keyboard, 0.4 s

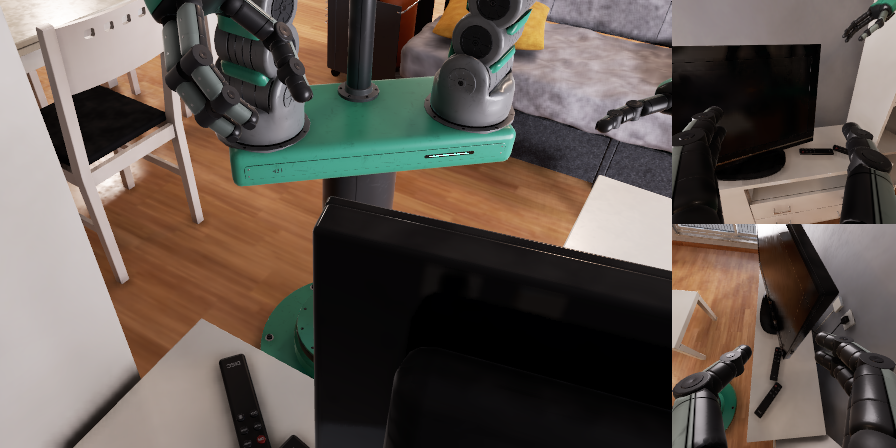R -53 235 417, 55 70 -45, -50 -16 -85, 71, tips 0 -45 146, 12 43 147, -12 43 147. L 409 364 569, -61 7 -79, -78 10 61, 126, tips 0 75 145, 12 -74 147, -12 -74 147. Camera 832, 1 67 75, 100 -2 0

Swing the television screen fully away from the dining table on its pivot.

R> d10 r12 s65 i5 q4 j5 z3 thumb 0 -8 0 index 0 8 0 middle 0 8 0
